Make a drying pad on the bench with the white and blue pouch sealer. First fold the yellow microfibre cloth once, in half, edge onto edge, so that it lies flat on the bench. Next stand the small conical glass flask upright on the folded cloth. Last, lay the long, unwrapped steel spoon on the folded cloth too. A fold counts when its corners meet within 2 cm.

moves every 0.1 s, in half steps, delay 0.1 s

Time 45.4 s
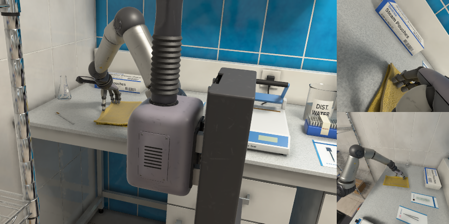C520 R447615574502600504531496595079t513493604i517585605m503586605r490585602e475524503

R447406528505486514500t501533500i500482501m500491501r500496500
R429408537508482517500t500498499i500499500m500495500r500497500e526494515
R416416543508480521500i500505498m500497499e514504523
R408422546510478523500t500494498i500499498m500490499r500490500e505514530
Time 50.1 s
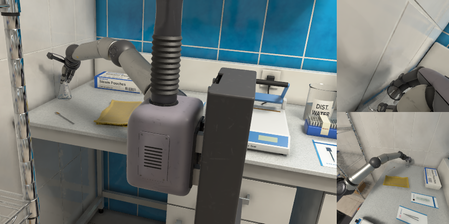C520 R393599602460591509496488599019t514525604i517556605m503558605r490552603e468551524

R502488498
R504474496
R512448495500502500500
R523430490500506500500
R556434480500520500500
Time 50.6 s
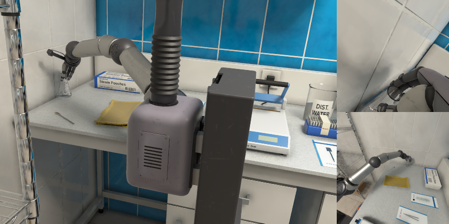C520 R394594601460591509496488599018t513525604i517555605m503558605r490552603e469550524

R593452470500536500500t500515495i500492498m501492498r500499500e537398446
R627472465502550500500
R645484463502558500500
R653492462500560500500
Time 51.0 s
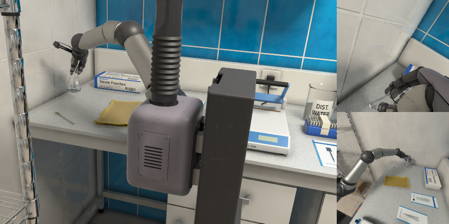C520 R409587597463591518516488598016t513526604i518553605m504557605r490551603e474535516

R653496462500562500500e511438414
R651498460500562500500e506450419
R649498459500562498500e502462425
R645498459500560498500e505470435
